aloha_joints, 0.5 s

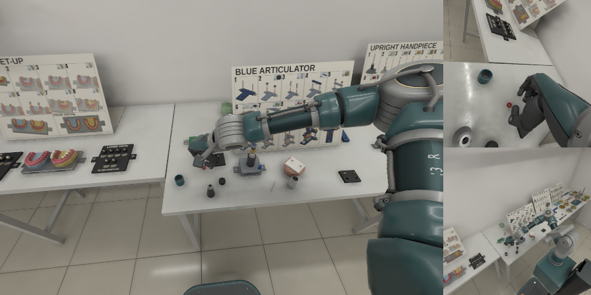R joints 103 35 -118 115 59 -38 52, 493 20 31, 0 0 -100, 70 71 0, 12, tips 17 28 106, 17 66 108, 6 44 74, -9 41 65, -21 39 59. Torso joints 561. Base. Head -6 49. Camera 131 -10 519, 65 -6 -75, -10 -100 0
[1.790, 0.609, -2.068, 2.009, 1.033, -0.671, 0.907, 0.13, 0.017, 0.028, 0.106, 0.017, 0.066, 0.108, 0.006, 0.044, 0.074, -0.009, 0.041, 0.065, -0.021, 0.039, 0.059, 0.561, 0.000, 0.000, 0.000, -0.098, 0.851]

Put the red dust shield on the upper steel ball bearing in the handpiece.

[1.772, 0.602, -2.085, 2.002, 0.991, -0.656, 0.934, 0.13, 0.017, 0.028, 0.106, 0.017, 0.066, 0.107, 0.006, 0.044, 0.074, -0.009, 0.041, 0.065, -0.021, 0.039, 0.059, 0.563, 0.000, 0.000, 0.000, -0.098, 0.851]
